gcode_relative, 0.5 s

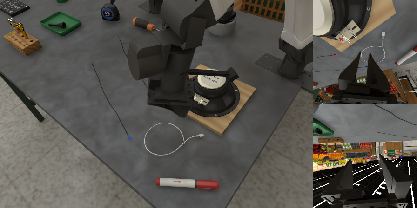R 285 -313 144, 85 9 -52, -19 97 -14, 75. L 422 198 60, 15 -14 -98, 67 74 0, 23. Camera 675 442 515, -37 -52 -77, -73 67 -10

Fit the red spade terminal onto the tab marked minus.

T1 G91 G1 X0.0 Y-0.1 Z0.0
T2 G91 G1 X-6.3 Y-88.7 Z-3.1 A0.5 B0.2 C-36.8 S23.0
